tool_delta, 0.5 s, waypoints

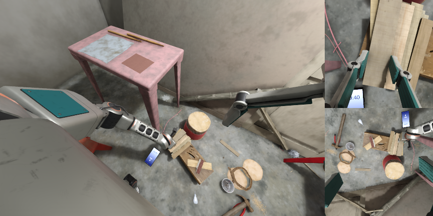R 190 193 49, 0 100 0, -85 0 53, 144. L 80 889 236, 26 94 23, 65 0 -76, 43. Camera 1039, 0 85 53, 100 0 0

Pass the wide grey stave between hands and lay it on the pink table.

R500500500500500500501 L528500410500500500490
